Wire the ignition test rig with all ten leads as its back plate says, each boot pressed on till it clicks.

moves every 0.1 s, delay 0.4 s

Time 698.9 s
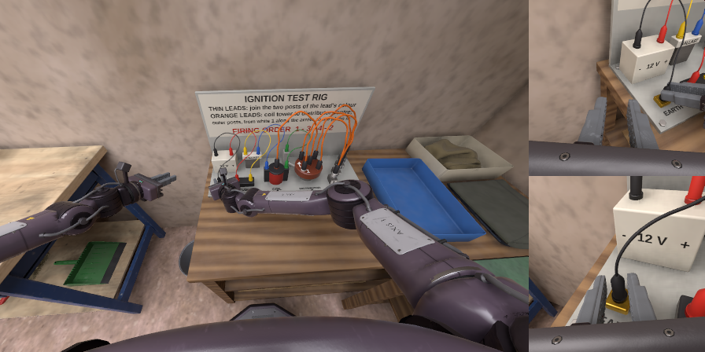C549 R448647376456542579587501549022e549584304 L411624360539542582590500457022e369555239 E497548

R512485480
R517475473
R523466472
R529464474
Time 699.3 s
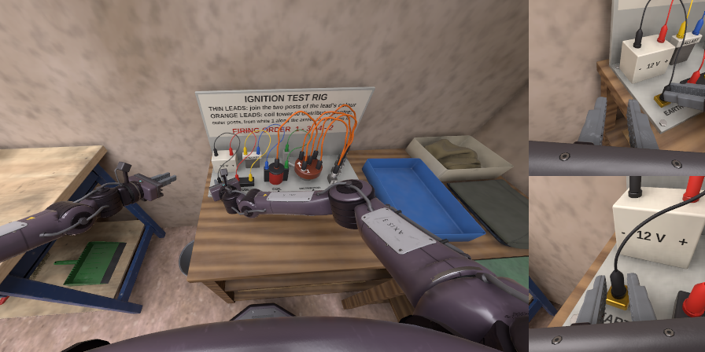C549 R449647374455542579587501549022e551584304 L411625360539542582590500457022e369555239 E497548

R540472479
R551482485501500500500
R559490488
R562494489
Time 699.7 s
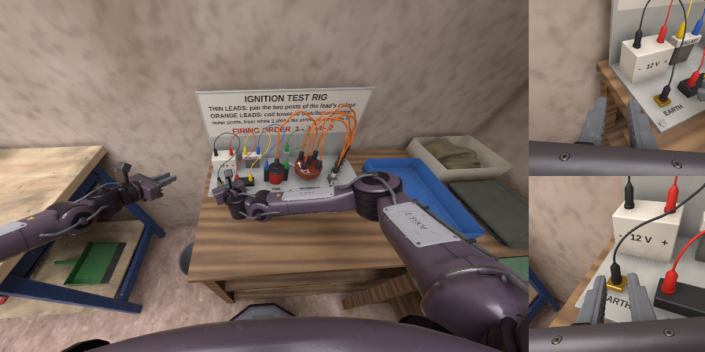C549 R459634362456542579587501549022e567577306 L411625360539542582590500457022e369555240 E497548

R563495489
R559495490
R547496492e534486478
R532498494
